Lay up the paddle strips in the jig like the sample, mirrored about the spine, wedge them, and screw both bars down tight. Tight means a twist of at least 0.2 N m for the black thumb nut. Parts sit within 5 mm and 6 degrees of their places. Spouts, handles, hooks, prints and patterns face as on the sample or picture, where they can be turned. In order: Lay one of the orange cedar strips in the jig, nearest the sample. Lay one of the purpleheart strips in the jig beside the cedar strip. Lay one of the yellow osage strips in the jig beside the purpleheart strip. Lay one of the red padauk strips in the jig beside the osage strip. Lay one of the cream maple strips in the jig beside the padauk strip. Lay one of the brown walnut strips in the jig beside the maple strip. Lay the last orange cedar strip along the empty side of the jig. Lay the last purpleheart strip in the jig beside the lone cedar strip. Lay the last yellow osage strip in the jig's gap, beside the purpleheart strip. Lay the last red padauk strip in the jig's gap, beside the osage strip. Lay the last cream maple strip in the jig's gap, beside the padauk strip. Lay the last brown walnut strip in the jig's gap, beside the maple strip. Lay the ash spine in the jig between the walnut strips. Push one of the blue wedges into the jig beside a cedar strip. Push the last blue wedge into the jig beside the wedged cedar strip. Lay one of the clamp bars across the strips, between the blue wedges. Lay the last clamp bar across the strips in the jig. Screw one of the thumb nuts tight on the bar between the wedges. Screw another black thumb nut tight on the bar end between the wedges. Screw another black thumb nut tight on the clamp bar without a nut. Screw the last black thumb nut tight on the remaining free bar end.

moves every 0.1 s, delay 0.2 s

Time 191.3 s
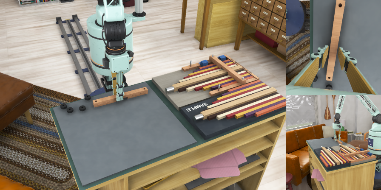C538 R470722538499600500540500408032e465527581

hold
hold
R500488501500501500500
R503475502500503500500
R513463506501509500500
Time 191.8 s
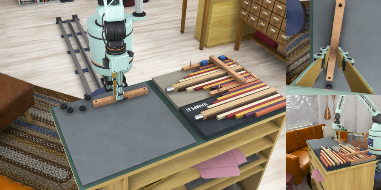C538 R470722538499600500540500408025e465527581

R526462509501516500500
R538469514501519500500
R546481517500519500500
R550492519501519499500
R551497520501519498500
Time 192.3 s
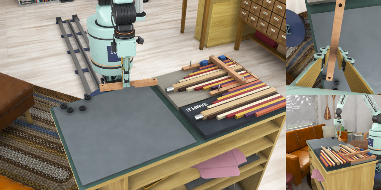C538 R482704543498600499517500401025e470516596

R551499520501519498500
R551500520501519498500
R551500520501519498500
R551501520501519498500
R552501520501519497500
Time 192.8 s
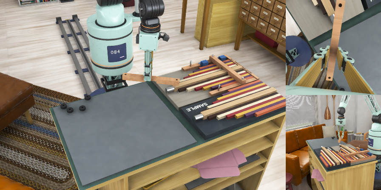C538 R509703553497600500481499402025e486515604

R552501520501519497500
R551500520501519498500
R551501520501519498500
R551501520501519498500
R552501519500519498500
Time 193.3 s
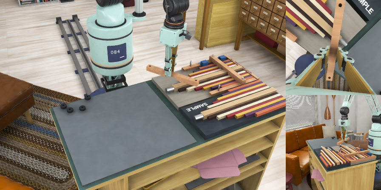C538 R537703563497600500447499415025e503516611

R552501520500520498500
R552501519500519498500
R551500519501519497500
R549501519501518498500
R540501515501514498500
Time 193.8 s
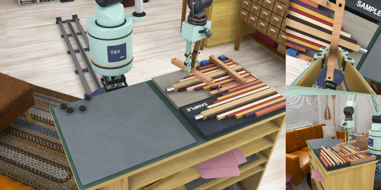C538 R564703573497600500420498440025e519519618

R530501511501510498500
R515500506
R505501502
R500501499500500498500
hold
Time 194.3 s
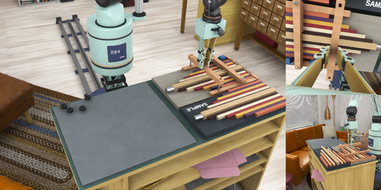C538 R580703579498600501410499456025e528522623

R500500500
R500500500
R500505501
R500510501
R500513500
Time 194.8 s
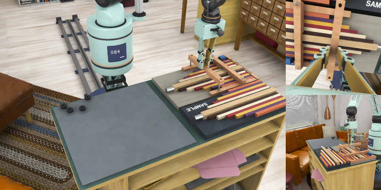C538 R580703579500600501410500456025e528522623

R500513500
R500513500
R499513500
R499512500
R500511500
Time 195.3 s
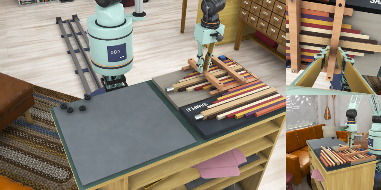C538 R580710579499600501410500456025e531526620

hold
hold
R500500500
hold
R500500500500500500512
hold
